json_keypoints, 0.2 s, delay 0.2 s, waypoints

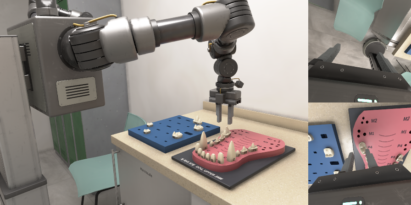R 564 -325 97, 0 0 -100, 10 -99 0, 35. L 413 457 268, 0 0 -100, 0 -100 0, 110. Base. Camera -233 -853 400, 62 75 -23, 76 -65 -5
{"right": {"points": [563.9, -325.5, 217.4, 561.7, -298.0, 97.4, 567.2, -352.7, 97.4]}, "left": {"points": [413.1, 457.1, 388.2, 413.1, 392.1, 268.2, 413.3, 522.1, 268.2]}, "base": [0.0, 0.0, 0.000]}

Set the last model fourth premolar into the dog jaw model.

{"right": {"points": [574.8, -291.4, 228.3, 581.6, -262.1, 108.3, 569.2, -320.9, 108.3]}, "left": {"points": [413.5, 457.0, 388.0, 413.4, 392.1, 268.0, 413.6, 522.1, 268.0]}, "base": [0.0, 0.0, 0.001]}
